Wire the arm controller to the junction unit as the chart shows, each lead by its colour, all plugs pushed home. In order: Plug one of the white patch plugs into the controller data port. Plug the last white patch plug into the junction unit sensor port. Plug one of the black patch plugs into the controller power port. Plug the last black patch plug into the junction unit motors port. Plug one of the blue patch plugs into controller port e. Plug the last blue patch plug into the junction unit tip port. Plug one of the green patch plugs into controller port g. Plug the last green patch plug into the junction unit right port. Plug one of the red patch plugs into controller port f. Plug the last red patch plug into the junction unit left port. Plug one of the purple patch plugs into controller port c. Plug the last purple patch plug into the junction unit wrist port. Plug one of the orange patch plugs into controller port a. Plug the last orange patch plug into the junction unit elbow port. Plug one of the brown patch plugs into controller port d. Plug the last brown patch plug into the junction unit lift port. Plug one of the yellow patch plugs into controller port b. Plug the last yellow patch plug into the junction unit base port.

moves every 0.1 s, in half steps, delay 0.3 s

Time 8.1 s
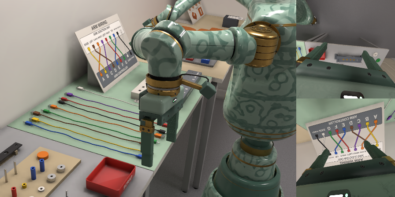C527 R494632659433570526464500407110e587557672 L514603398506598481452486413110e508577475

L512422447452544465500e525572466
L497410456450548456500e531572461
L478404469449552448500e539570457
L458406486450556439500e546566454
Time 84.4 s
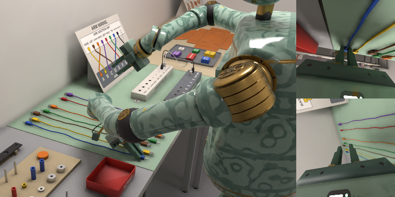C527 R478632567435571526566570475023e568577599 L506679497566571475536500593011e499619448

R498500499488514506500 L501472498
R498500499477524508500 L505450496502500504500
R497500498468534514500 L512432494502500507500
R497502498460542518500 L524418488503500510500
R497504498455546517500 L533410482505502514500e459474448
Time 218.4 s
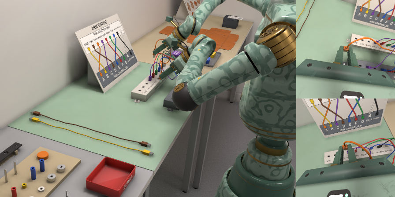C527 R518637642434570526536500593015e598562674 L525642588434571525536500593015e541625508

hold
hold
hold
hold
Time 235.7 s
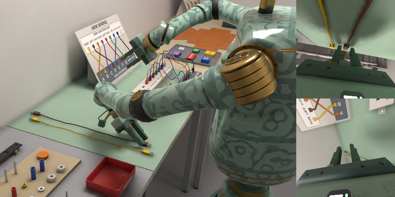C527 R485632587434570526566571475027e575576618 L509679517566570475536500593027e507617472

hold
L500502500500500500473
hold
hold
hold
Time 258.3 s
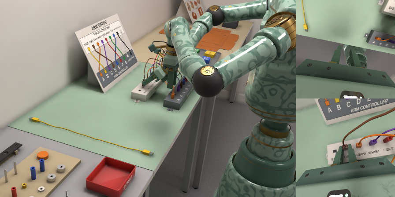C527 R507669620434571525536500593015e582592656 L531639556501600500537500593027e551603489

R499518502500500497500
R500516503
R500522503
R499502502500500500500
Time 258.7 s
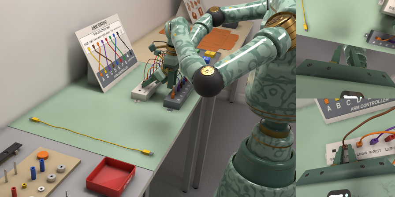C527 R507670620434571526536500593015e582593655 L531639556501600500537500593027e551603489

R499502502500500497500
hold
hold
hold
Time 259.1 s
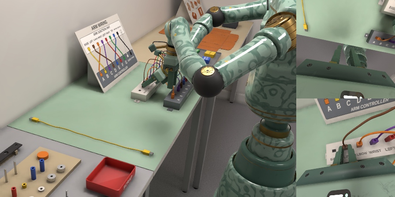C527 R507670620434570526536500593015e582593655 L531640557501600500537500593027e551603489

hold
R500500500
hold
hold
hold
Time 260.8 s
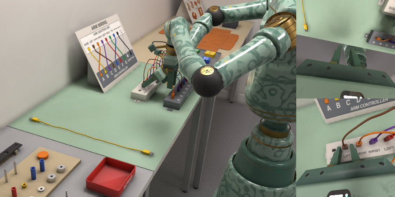C527 R508669620435571525536500593027e582592656 L531639557501600500537500593027e551603489

R526418536500502500500 L505500506
R530426557 L519502519498500496500
R536438573e532442578 L531506535496500492500
R544452592e543450584 L546508556495500486500
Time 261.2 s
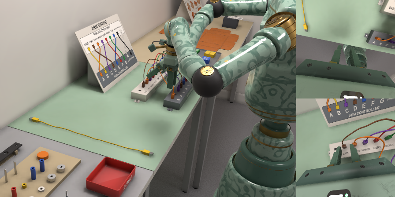C527 R513656622435571525536500593027e582583664 L531639557501600500537500593027e551603489

R552464605e557462591 L559510568495500484500
R556470610e570470594 L566512576493500482500
R557472609e583474593 L568512580493500482500
R553472603e585478580 L571512582494500481500
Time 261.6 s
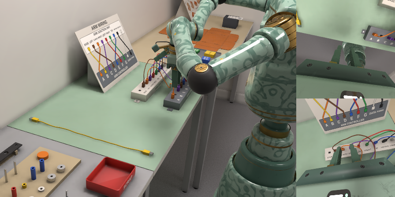C527 R521642637435571525536501593027e589571681 L538641564507600497537500593027e547603496

R547474594e585482567 L570512581494498481500
R538480573 L563510573495498484500
R525488548 L554510562495500486500
R512494524 L538506543498500489500
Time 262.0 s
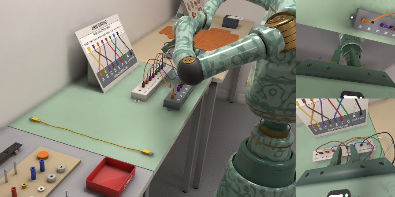C527 R534634663435571525536501593027e611564704 L555644584522597491537500593027e541605520

L523502527500500493500
R502498501 L511500513
L505500504
hold
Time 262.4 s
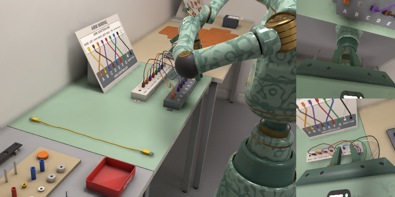C527 R538632672435572525537501593027e618563708 L565646596531594487536500593027e541607532

hold
hold
hold
B500501500
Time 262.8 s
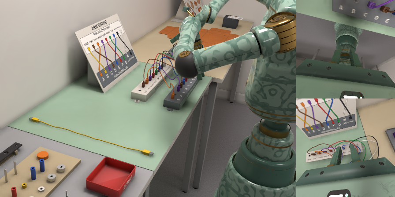C527 R539632673435572525537500593027e618563709 L566646597532594488536500593027e541607533

B501506500
B502515500
L498500496 B503523500
R498498493502500501500 B504531500
B504538500
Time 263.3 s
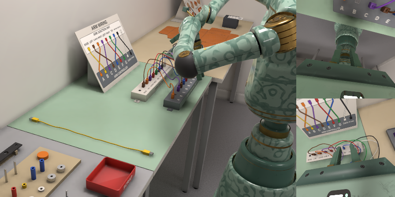C527 R537632670435572525537501593027e617563706 L565646595532594487536500593027e540607530

B505545500
B507551500
B507557500
B507561500
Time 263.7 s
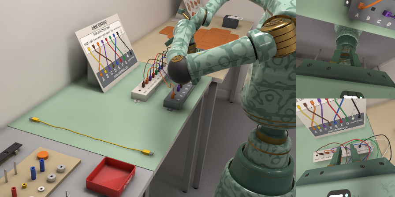C527 R529632655434571526537500593027e608563691 L557646580532594488536500593027e532607515

B508564500
B509566500
B508567500
B508567500
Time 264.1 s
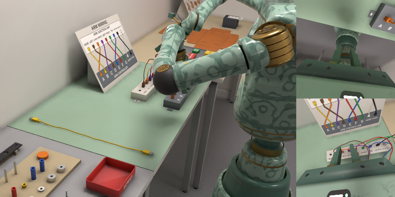C527 R518632634435571526537500593027e599563674 L545646559532594488536500593027e522607498

B508566500
B508563500
B508561500
B507555500
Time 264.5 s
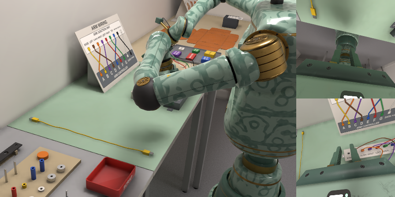C527 R502632605435571526537500593027e581563641 L529646530532594488536500593027e505607465

B506550500
B505544500
B505537500
B504530500
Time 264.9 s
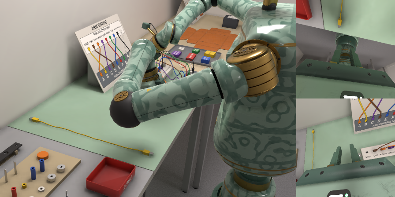C527 R491632585435571526537500593027e572563623 L518646510532594488536500593027e495607447

B502521500
B501513500
hold
hold
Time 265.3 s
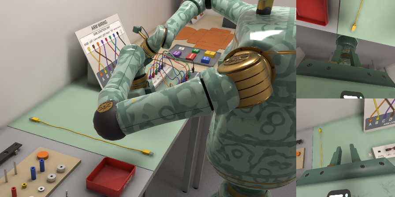C527 R483632570435571526537500593027e563563607 L510646495532594488536500593027e486607431

hold
hold
hold
hold
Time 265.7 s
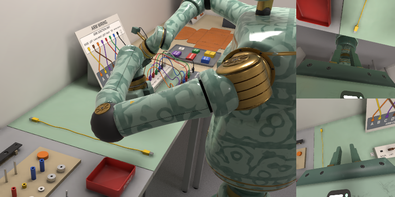C527 R483632570435571526537500593027e562563606 L510646495532594488536500593027e486607430

hold
R499498504485516507500 L502510504499500494500
R499498509468534514500 L502524511495498486500
R497500515453550517500 L502542521491498479500
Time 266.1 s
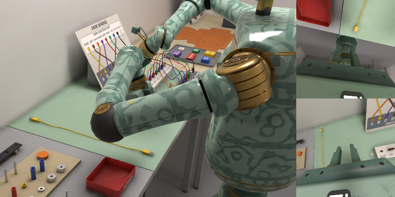C527 R483632570435571526537500593027e562563606 L510646494532594488536500593027e486607430

R494500518441562523500 L502560528488498469500
R494500518438566527500 L504568532487496463500
R496498519437568526500 L502568534487496463500
R494498518437568526500 L503556527490496470500
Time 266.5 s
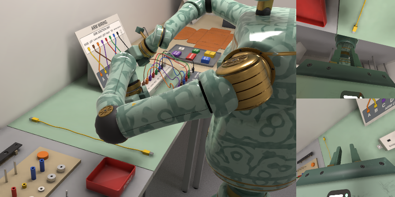C527 R482632572435571525561530574027e564567607 L510654498544588483535500593027e488610433

R494498518439566525500e511518505 L501538518494496481500
R497498515446558523500e509512504 L501520508499498492500
R497498510458544516500
R499498504477524508500
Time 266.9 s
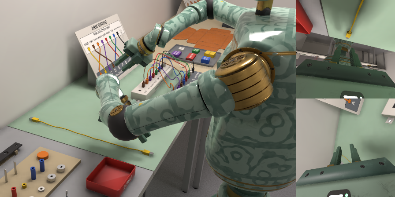C527 R480632577434571526574567504027e568574610 L511668505566571477533500595027e495617448

L500500500500500500500
R501500498499500502500
hold
hold
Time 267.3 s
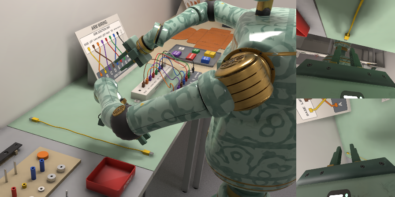C527 R480632578434571526566570474027e569576610 L511669505567571477532500595027e496618449

hold
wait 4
L501508498500502500500
L501520498500504500500
L501534498500504500500
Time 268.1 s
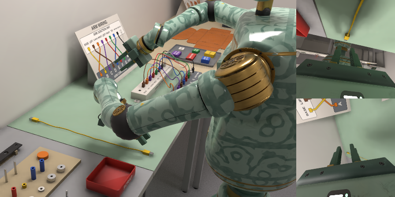C527 R480632578434571525566571474027e570576610 L511669505567571477533500595027e496618449

L501540496499504502500
L500534497
L500528500502502501500
L500516500
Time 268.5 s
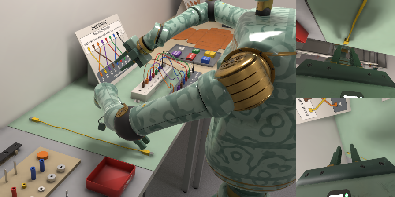C527 R480632578434571525566571474027e570576610 L511674505567570475535500594027e498619451

L500506500
hold
hold
L501498498500500500473
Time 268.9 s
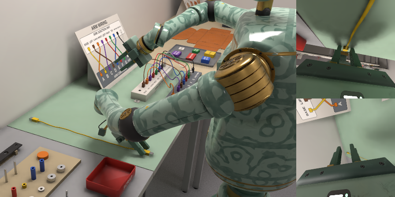C527 R480632578434571525566571474027e570576610 L510679505566571474536500593027e501622453

hold
hold
hold
hold
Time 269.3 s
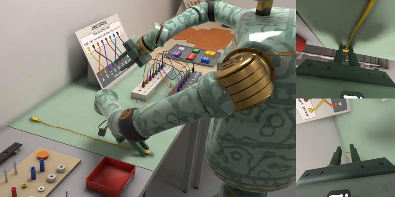C527 R480632578434571525566571474027e570576610 L510679504566571474536500593015e501622453

hold
R500500497496506502500 L500488500
R500500497489514505500 L501472498
R498500499477524508500 L505452496500500503500
R497500498468534514500 L512432494502500507500
R497502498461542516500 L520416490505500511500e467474456
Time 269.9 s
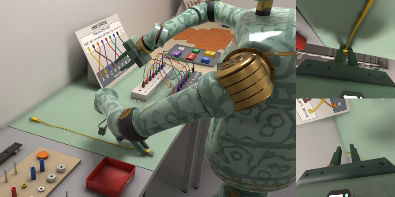C527 R480632578434571526563571468027e569577610 L511677504566571474536500593015e499621452

R497502498455548517500 L526406484504500515500e466468455
R497502498454548519500 L531406481506502519500
R497502498454548519500 L535408479506502519500
R496502499454550519500 L537406480507500520500
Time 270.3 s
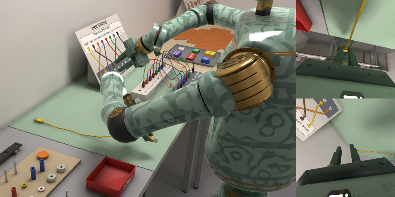C527 R479633578434571526544564437027e569579610 L514662503560577477536500593015e494617445

R495504496454548519500 L535410479507500520500
R495504496454548519500 L524426473507504518500
R494504495457548518500e494514495 L514450468507508515500
R485508487461542516500 L494486458505512511500
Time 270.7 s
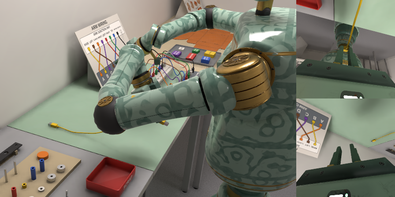C527 R477634577435571526501535406027e569585609 L522639498544588483536500593015e485603437

R472516474469532512500 L472520450503518510500
R456526463481520509500 L460548443502522507500e510534445
R441532452492510504500 L452564440502524504500e514538436
R433538443496504502500 L449570438500524503500e516528435
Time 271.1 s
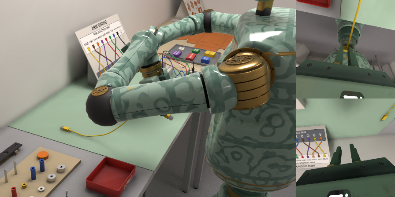C527 R475635575435571526471507405027e567587608 L522634491535592484543500590015e482598432

R429540438499502502500 L452566440502524504500e519530440
R427540437 L461554452502520504500
R427540437 L472540464500514503500
R429540438502500501500 L483522480500508503500
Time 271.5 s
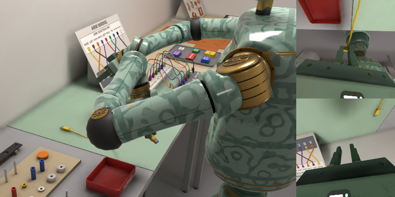C527 R461643564435571526463500407027e554593598 L511648477530593479558500581015e485605419

R430542436e443516406 L491510491
R438548435500500500500e450514402 L500502497500502500500
R449550438
R464550444
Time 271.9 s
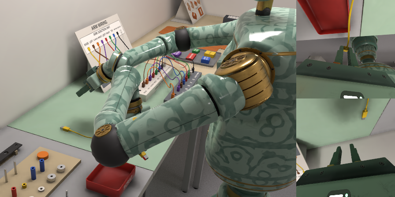C527 R445653550435571527461500408027e540600580 L505656471526594477566500575015e489610411

R477542453502498501500
R488528469
R493512485 L500500500
R499504494
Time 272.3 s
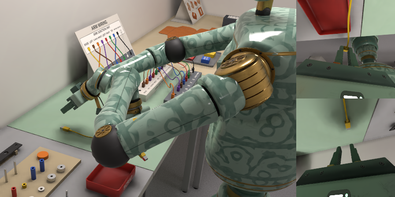C527 R434665536435571527461500408027e530605555 L505656470526594477566500575015e489610410

hold
hold
hold
R504508498
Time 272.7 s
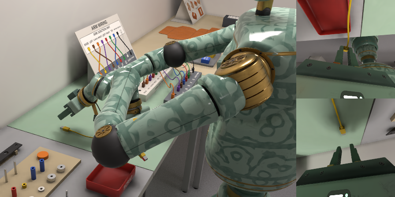C527 R433667534435571527462500408027e530605551 L505656470526594477566500575015e489610410

R508520496
R513536492500502500500
R517544490
R513542492
R507534498
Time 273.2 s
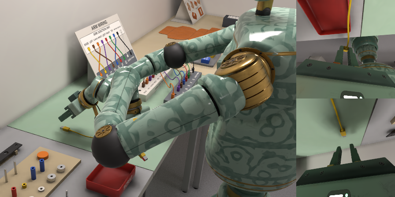C527 R434670534435571527462500408027e530607551 L505656470526594477566500575015e489610410

R504520498
R501510498
hold
hold
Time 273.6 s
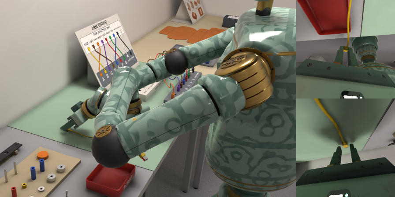C527 R436679532435571528461500408027e532611546 L505656470526594477566500575015e489610410

R502500501500500500473
hold
hold
hold
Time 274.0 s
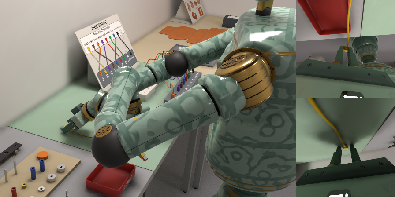C527 R437680532435571528461500408027e532611545 L505656470526594477566500575015e489610410

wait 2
R504486498 L496498502502498504500
R507472498e497486528 L488496506506496509500
R512452497503498500500e495478544 L477496508509492514500
R518436499510492497500 L466496512512488521500
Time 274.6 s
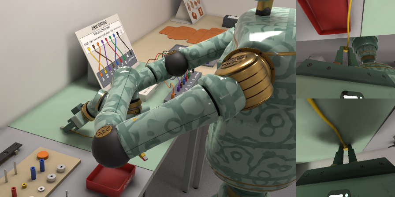C527 R437680532435571528461500408015e532611545 L505656470526594477566500575015e489610410

R523434502520478493500 L458494516514486525500
R524440508532466486500 L455492517517486527500
R527452514543454482500 L453492517519486529500
R527464517551444478500e500454547 L451492516518486530500e517522490
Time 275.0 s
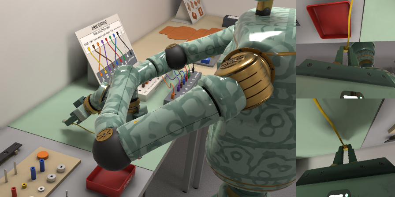C527 R440669532435570528466506406015e532606558 L499655473515598486560502580015e490611408

R529468521558438475500e500446544 L451492516518484530500e519524491
R529468521559436474500e502446541 L451490516518484530500e518524493
R529470521558438475500e503448537 L453490517518484530500
R528470523557438477500e505446534 L456490520516486529500
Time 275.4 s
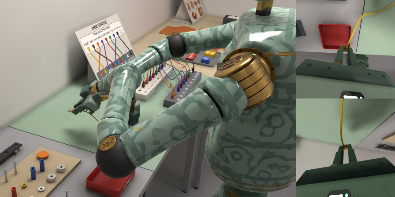C527 R445660534434570527499535406015e532600567 L489654476497600498552503585015e492614406

R528470523558438475500e508444533 L465488524516490526500
R530470527558438475500e509442531 L476486529514492525500
R531472535558440475500e514442532 L489486539511494523500
R532472541557440477500e518442530 L500488544509498519500
